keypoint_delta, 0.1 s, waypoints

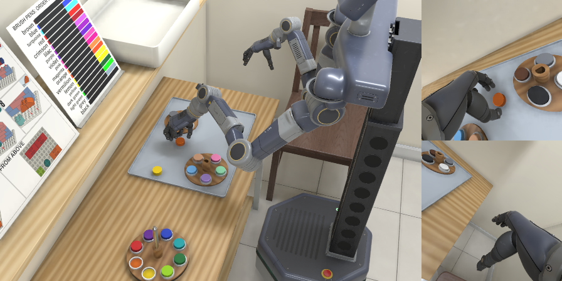R 211 1239 1747, 0 100 0, -95 0 31, 96, tips 15 -12 123, 21 106 124, 4 106 125, -13 107 122, -28 104 102. L -117 1312 1376, 0 100 0, 100 0 8, 52, tips 15 -13 124, 24 -80 126, 6 -80 126, -10 -40 66, -22 -40 59. Base. Camera 1357, 0 70 72, 100 0 0

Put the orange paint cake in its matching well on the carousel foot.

R500500499500499501500500501 L501500499495500502504500502t500498500i499502500m500502500r500500499l500500499 B500500500
